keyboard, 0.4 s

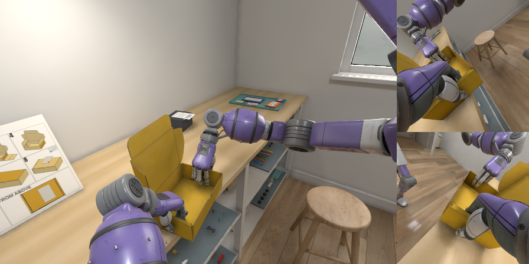R 9 493 583, 0 100 0, -44 0 -90, 10, tips 15 31 125, 21 55 127, 4 56 126, -12 55 122. L -89 482 382, -2 100 3, -61 1 -79, 5, tips 14 -46 123, 23 -68 124, 6 -64 123, -10 -43 54. Base. Camera 516, -2 45 89, 100 4 0

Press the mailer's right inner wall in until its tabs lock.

R> r3 x10 thumb 3 27 -11 index -2 -18 -8 middle 0 -6 -4 ring 0 -1 -1 L> x5
